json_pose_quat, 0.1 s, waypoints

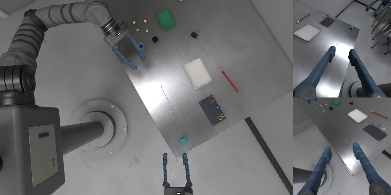R 555 -106 189, 11 80 -59, 99 -14 1, 62. L 454 309 176, 50 -72 -47, -78 -62 12, 38. Camera 465 86 988, 1 8 -100, 99 -12 0
{"right": {"position": [0.555, -0.106, 0.189], "rotation": [0.295, -0.672, -0.587, -0.342], "gripper": 0.062}, "left": {"position": [0.454, 0.309, 0.176], "rotation": [0.269, 0.787, -0.343, 0.437], "gripper": 0.038}}

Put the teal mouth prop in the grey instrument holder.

{"right": {"position": [0.585, -0.111, 0.149], "rotation": [0.304, -0.639, -0.631, -0.318], "gripper": 0.057}, "left": {"position": [0.496, 0.307, 0.158], "rotation": [0.205, 0.816, -0.330, 0.429], "gripper": 0.035}}
